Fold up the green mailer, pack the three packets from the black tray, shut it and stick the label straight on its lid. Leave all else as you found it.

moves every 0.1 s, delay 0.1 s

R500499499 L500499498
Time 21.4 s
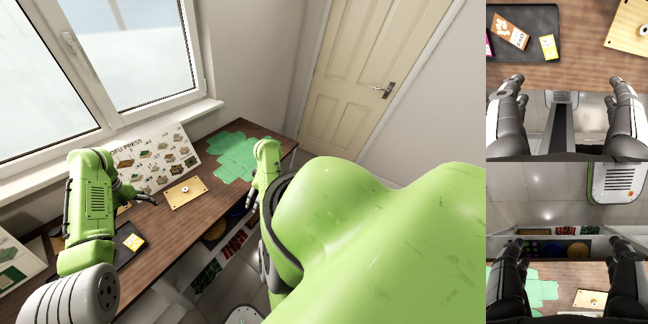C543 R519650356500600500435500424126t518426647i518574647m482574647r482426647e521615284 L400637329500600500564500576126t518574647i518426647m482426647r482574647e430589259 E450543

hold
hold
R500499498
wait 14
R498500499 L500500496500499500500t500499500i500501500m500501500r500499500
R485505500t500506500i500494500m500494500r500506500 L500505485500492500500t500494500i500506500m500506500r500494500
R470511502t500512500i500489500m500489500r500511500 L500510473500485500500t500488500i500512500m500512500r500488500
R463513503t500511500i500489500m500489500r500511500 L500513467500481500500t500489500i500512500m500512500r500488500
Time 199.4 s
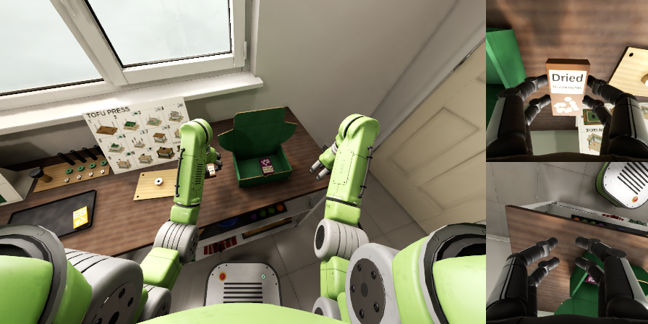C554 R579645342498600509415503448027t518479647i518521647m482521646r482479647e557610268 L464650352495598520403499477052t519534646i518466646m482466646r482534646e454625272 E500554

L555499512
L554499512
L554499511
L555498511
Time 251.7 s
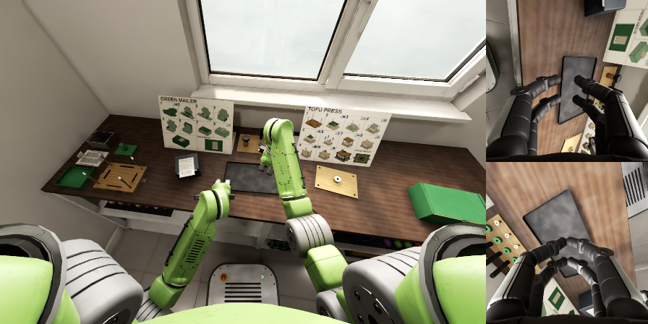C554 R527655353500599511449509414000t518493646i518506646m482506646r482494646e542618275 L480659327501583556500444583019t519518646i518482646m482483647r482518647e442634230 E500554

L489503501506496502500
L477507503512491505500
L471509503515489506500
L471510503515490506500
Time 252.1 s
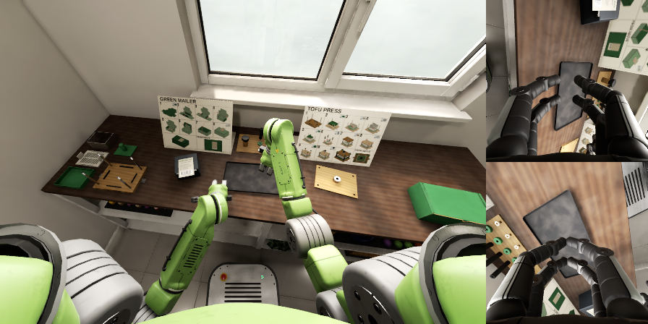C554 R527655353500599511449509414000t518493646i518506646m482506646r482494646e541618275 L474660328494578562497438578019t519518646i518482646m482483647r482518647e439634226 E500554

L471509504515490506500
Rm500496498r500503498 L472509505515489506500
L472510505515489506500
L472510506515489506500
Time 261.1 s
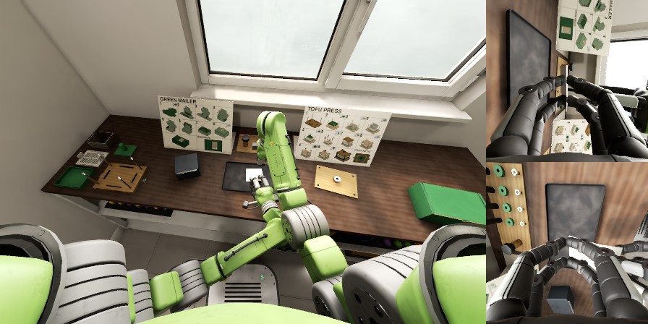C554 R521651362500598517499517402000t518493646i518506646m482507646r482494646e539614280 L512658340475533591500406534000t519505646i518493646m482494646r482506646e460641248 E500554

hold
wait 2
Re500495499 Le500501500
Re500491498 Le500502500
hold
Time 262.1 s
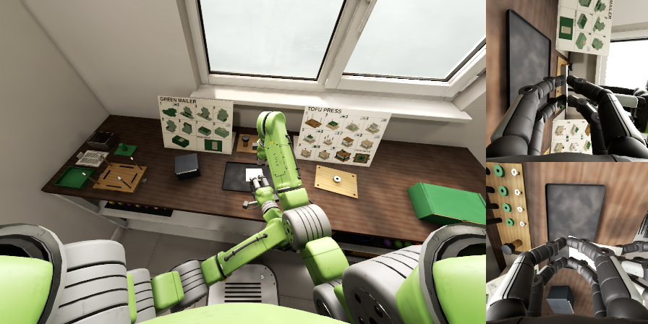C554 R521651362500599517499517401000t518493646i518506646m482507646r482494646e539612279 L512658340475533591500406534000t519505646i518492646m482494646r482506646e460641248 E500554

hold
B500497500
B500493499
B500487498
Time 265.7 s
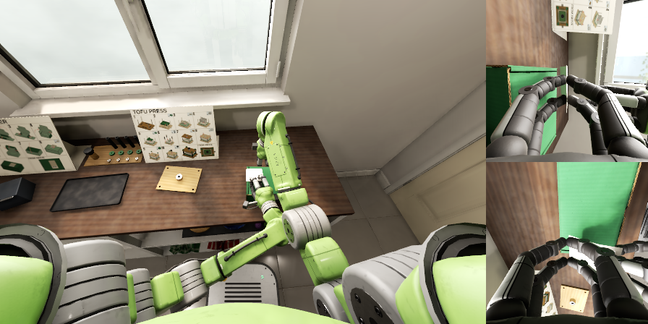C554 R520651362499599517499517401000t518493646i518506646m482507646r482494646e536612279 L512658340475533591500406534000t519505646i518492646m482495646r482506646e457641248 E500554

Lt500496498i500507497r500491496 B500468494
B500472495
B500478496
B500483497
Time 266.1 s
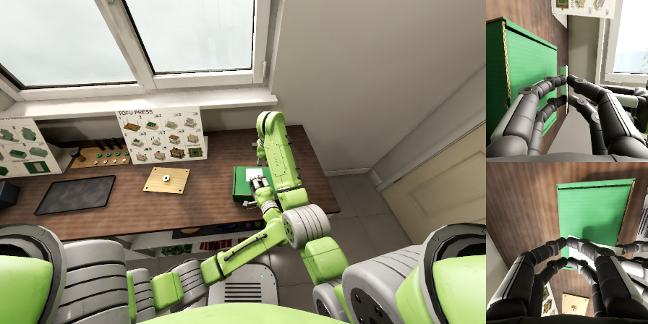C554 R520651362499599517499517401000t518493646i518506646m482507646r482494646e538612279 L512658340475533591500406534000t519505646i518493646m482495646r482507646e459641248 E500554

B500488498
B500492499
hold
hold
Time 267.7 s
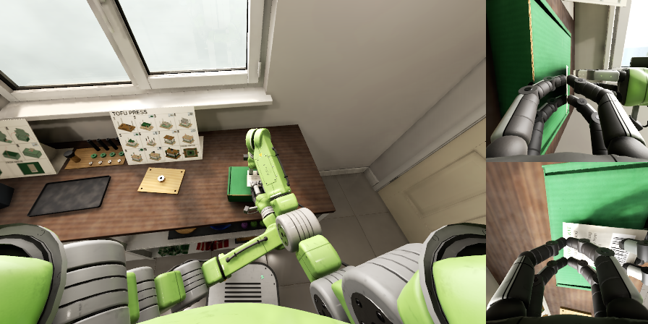C554 R512672362500599517499517401000t518493646i518506646m482507646r482494646e536620279 L513671340476533591501406534000t519505646i518493646m482495646r482507646e460642248 E500554

R500513499
R500509499
R500508498
R500511498m500497499
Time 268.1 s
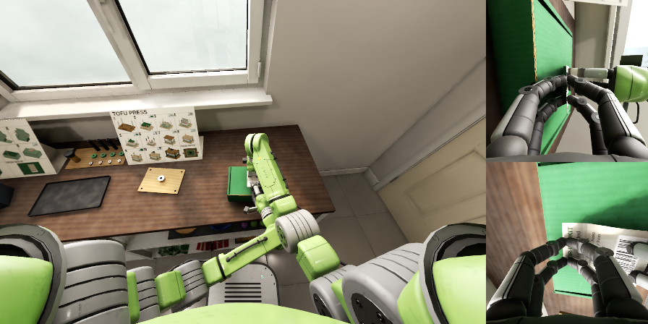C554 R511676363500598518499518402000t518493646i518504645m482506645r482493646e536622279 L514671340476533591501406534000t519506646i518493646m482495646r482507646e460642249 E500554

R501511498t500503499i500499500
hold
Rr500503498 L500500500
Rt500503498
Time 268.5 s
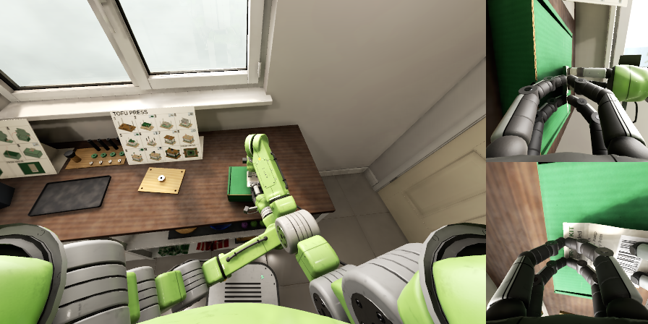C554 R511676364499598519499519402000t518492646i518504644m482505645r482493646e536622280 L514671340476533591501406534000t519506646i518493646m482495646r482507646e460642249 E500554

Rm500499500r500503499 Lt500495498i500505498m500511494
hold
Rt500503499i500501501
hold
Rt500502499r500503499
Rm500500501 L501500501
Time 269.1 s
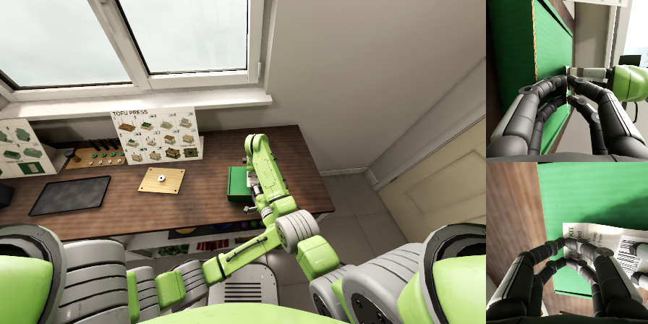C554 R511676364500598519499519402000t518491646i518504644m482505644r482492645e536622279 L514671340476533591501406534000t519505646i518493646m482494646r482507646e460642249 E500554

Rm500501500
hold
Ri500502501
hold
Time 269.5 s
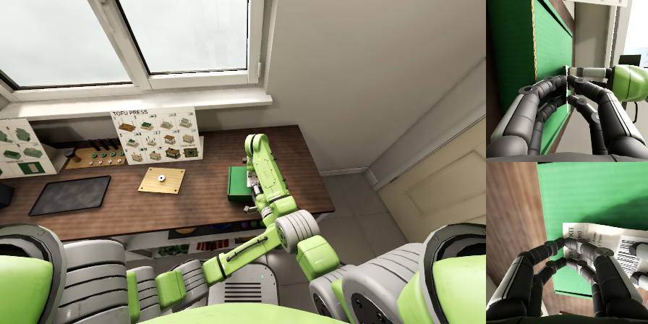C554 R511676364500598519499519402000t518491646i518504644m482505644r482492645e536622280 L514671341476533591501406534000t519505646i518493646m482495646r482507646e461642249 E500554

hold
Re500503499 Le501496500
hold
Rr500502500
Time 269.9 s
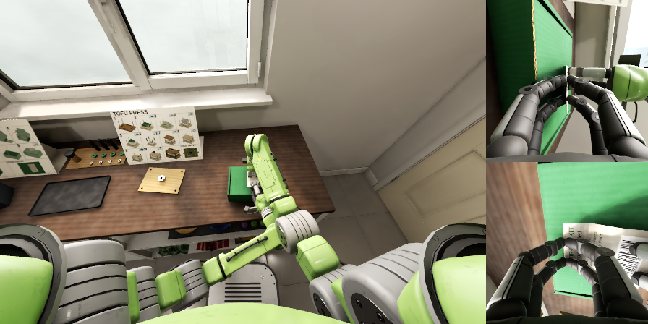C554 R511676364500598519499519402000t518491646i518504644m482505644r482493645e536623279 L514671341476533591501406534000t519505646i518493646m482495646r482507646e461642249 E500554

Rt500504499i500499501m500497500r500506499 Li500504498m500509495r500493497
Rt500506498i500496499m500494499r500509497 L500499500t500498499i500502499m500503498r500497499
Rt500508498i500494499m500492499r500511497 L500497500t500501500i500499500m500499500r500501500
Rm500492498 L501497500t500502500i500499500m500499500
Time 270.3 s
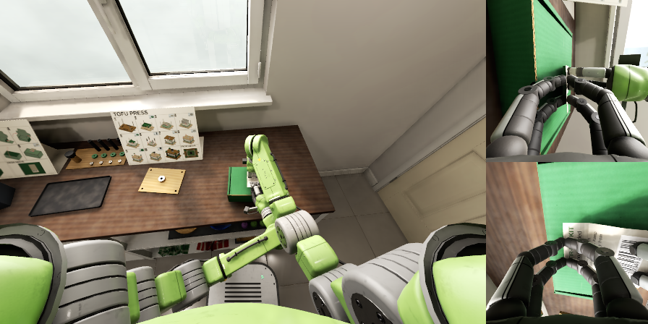C554 R511677364500598519499519402000t518492646i518504644m482505644r482493645e536623279 L514672341476533591501406534000t519505646i518492646m482494646r482507646e461642249 E500554

Rt500508497i500493498m500492498r500512496 L501497499t500502500i500498500m500499500r500502500
Rt500508497m500491497 L500496499t500502500i500498500m500498500r500503500
Rt500509497i500492498r500512496 L500496499t500505500i500495500m500496499r500506500
L500497498t500507500i500494500m500495499r500507500
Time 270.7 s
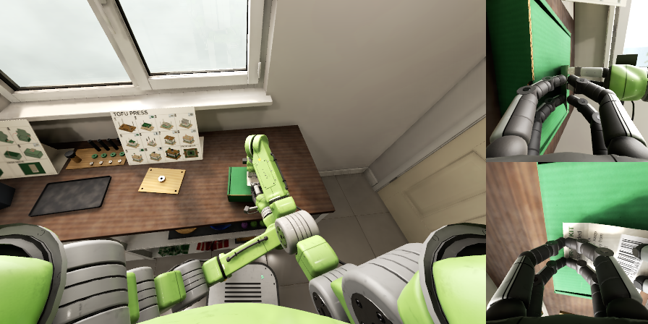C554 R511677364499598519499519402000t518492646i518504644m482504645r482493646e536623279 L514670340476533591501406534001t519508646i518490646m482490647r482508647e460642249 E500554

Rr500513495 L500498497i500496500m500495498
Rm500490497r500513495 L500498496
L500498496
Rt500509497i500491497 L501498496m500504498
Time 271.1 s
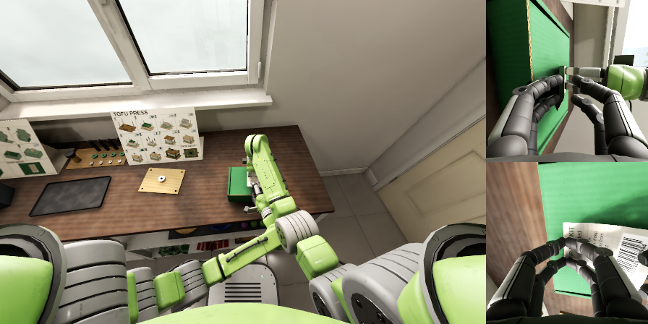C554 R511677364500598519499519402000t518493647i518504645m482504645r482493646e536623279 L514669340476533591501406534013t519514646i518486646m482480648r482515646e460642249 E500554

Rr500514495 L501499496m500506497
L501499496m500507497
L501498496m500508497
Rt500509496 L502498496m500509497
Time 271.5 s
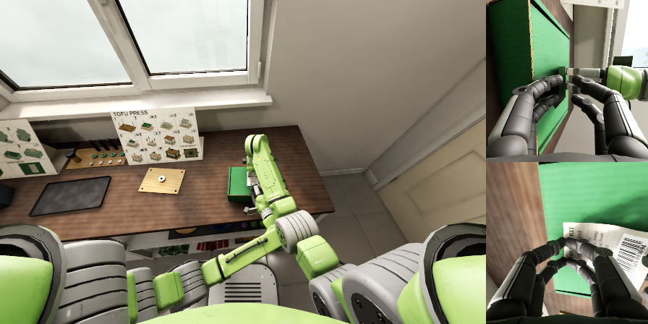C554 R511676364500598519499519402000t518493647i518504645m482504645r482493647e536623279 L513669339476533591501406534013t519515646i518486646m482480647r482515647e460642248 E500554

L502498496m500509497
L502498496i500499501m500509497
L502498496
L501498496m500508496
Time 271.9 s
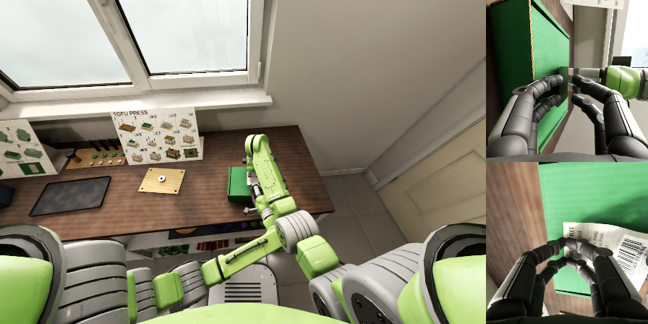C554 R511676364499598519499519402000t518493647i518504645m482504645r482494647e536623279 L514669338476533591501406534014t519515646i518485647m482483647r482515647e460642248 E500554

L501498496m500508496
L501498496
L502497496m500507497
Lm500499501
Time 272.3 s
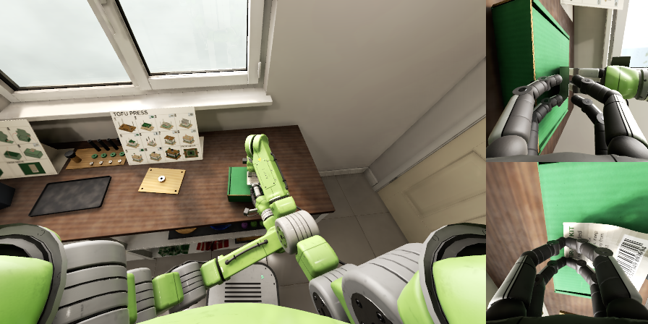C554 R511676364499598519499519402000t518493647i518504645m482504645r482494647e536623279 L514668337476533591501406534014t519515646i518484647m482488645r482515647e459642248 E500554

Lm500495502
Lm500495502
hold
hold
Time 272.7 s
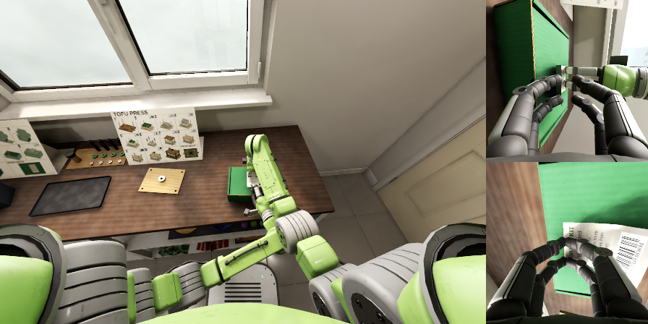C554 R511676364499598519499519402000t518493647i518504645m482504645r482493647e536623280 L514668337476533591501406534014t519515646i518484647m482486646r482515647e459642248 E500554

hold
L500501501
L499501501
L499501501
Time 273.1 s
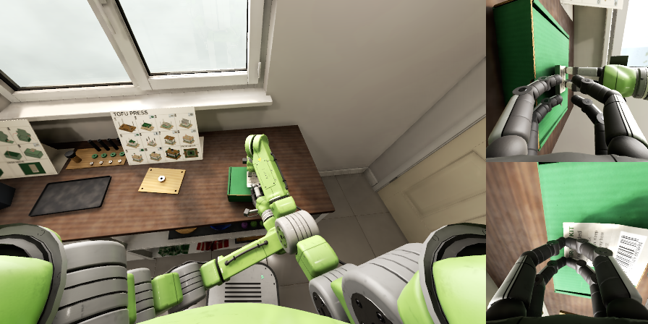C554 R511676364499598519499519402000t518493647i518504645m482504645r482493647e536623280 L514668337476533591501406534014t519515646i518484647m482485646r482515647e459642248 E500554

hold
hold
hold
hold
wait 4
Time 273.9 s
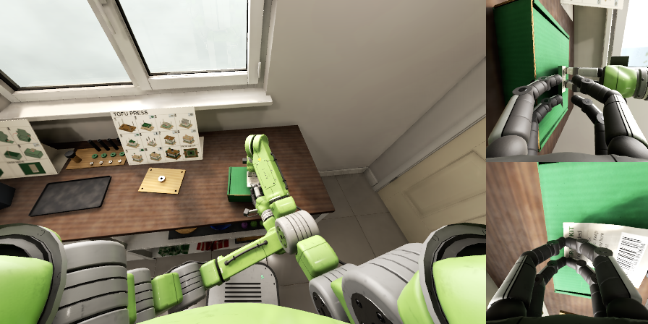C554 R511676364499598519499519402000t518493647i518504645m482504645r482493647e536623280 L514668337476533591501406534014t519515646i518484647m482485646r482515647e459642248 E500554

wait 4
L500499496
R501509498 L497498491500501500500
R501501498 L484499487500506498500
R501492496 L468501486500510496500
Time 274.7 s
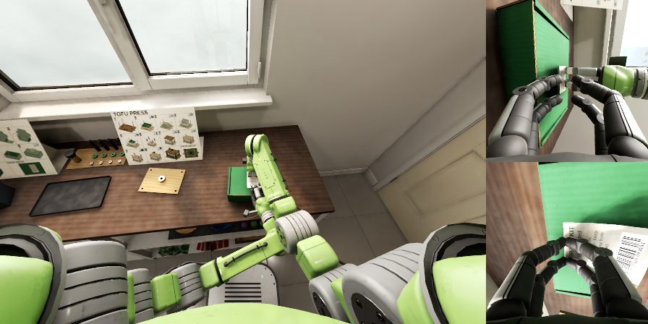C554 R511676364499598519499519402000t518493647i518504645m482504646r482493647e536623280 L513668335477533592501406534014t519515646i518484647m482485646r482515647e457642247 E500554

R501491489t500508497i500492497m500491497r500512495 L456501489500509496500
R499493482i500491496m500490496 L452500492500507497500
R500497477t500509496i500490496m500489495r500513494 L451499495501505498500
R501499479t500508496m500489495 L451500497501503499500
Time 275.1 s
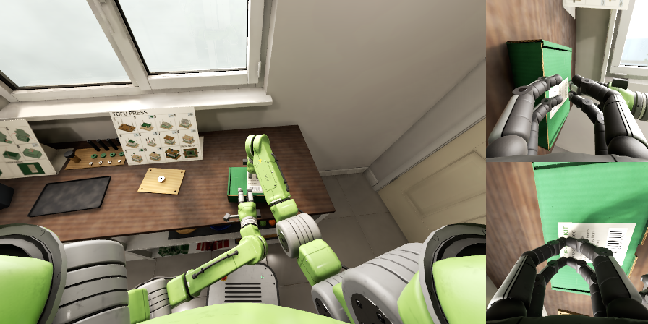C554 R512674359500598518499518402000t518494647i518505646m482505647r482494648e537623275 L497668330491535593501406535014t519515646i518484647m482485646r482515647e436641235 E500554

R501505487r500512494 L452501499500502499500
R500511495t500508496r500513494 L455501500500502499500
R500512500t500505498i500495498m500494498r500508497 L472500500
R500511500t500504498r500507497 L490499500
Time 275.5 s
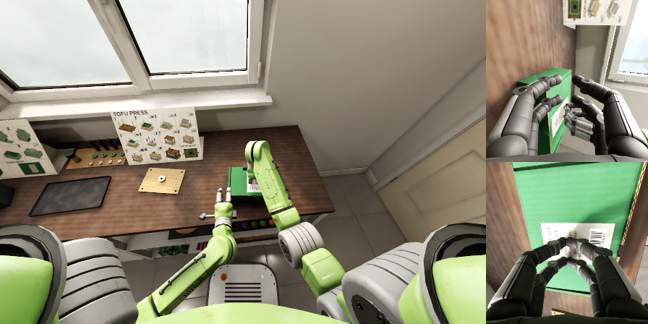C554 R512676354500598518499518402000t518494647i518505646m482505647r482494648e538625271 L477668330495535594500406535014t519515646i518484647m482485646r482515647e424635220 E500554

R501510499i500496498m500495498
Rr500507497
Rm500496498r500507497
R501508499t500504498i500497499r500506497 L500501501
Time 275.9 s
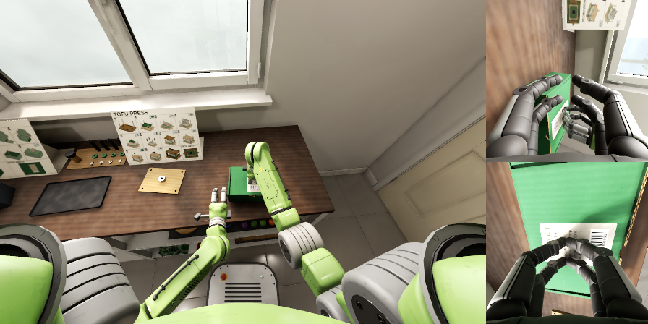C554 R511677355499598519499519402000t518493647i518505646m482504646r482493647e538626272 L474668331496534594500406534014t519515646i518484647m482485646r482515647e424634218 E500554

R501500499t500507496i500492497m500491496r500511495
R501491498t500508496i500491497r500512495
R501490491i500491496m500490496
R500493482t500508497r500512495
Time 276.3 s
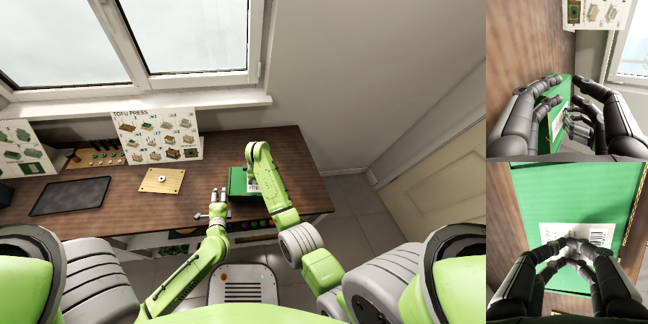C554 R512675353500598518499518402000t518493646i518505646m482505646r482493647e538625271 L474668330496535594500406535014t519515646i518484647m482485646r482515647e424634217 E500554

R500498476i500490496r500512495
R501499477r500513495
R500505486t500509497m500489496
R500511495
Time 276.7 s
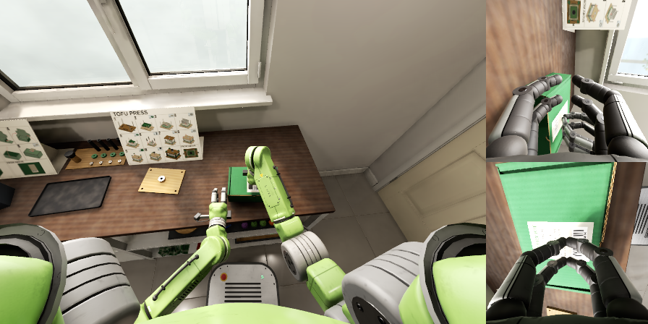C554 R512674345500598518499518402000t518494647i518505646m482505646r482493647e540626264 L474668330496535594500406535014t519515646i518484647m482485646r482515647e424634217 E500554

R500513500t500505497i500494497m500493497r500508496
R500511501t500503498i500496498m500496498r500506497
R501510499
hold
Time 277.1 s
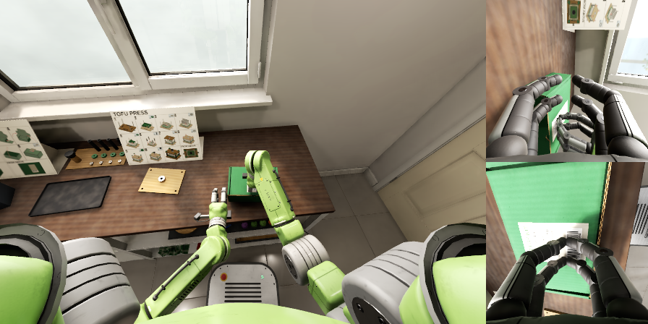C554 R511677345500598518499518402000t518493647i518505646m482505646r482493647e540627263 L474668330496534594500406535014t519515646i518484647m482485646r482515647e424634217 E500554

hold
Rt500507497i500493498m500492497r500511496
hold
hold
